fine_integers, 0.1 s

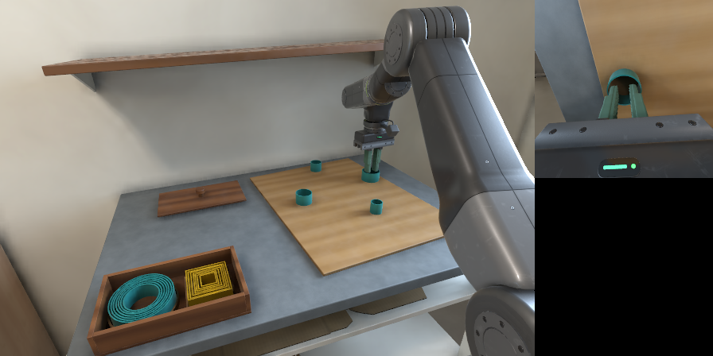R 705 -235 48, 0 0 -100, -1 100 0, 17. Base. Camera -43 304 437, 88 -23 -42, -28 -96 -5
70518,-23458,4834,206,-31390,65,1664,0,0,0

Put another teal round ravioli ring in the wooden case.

70485,-23468,3633,205,-31393,62,1664,1,2,0
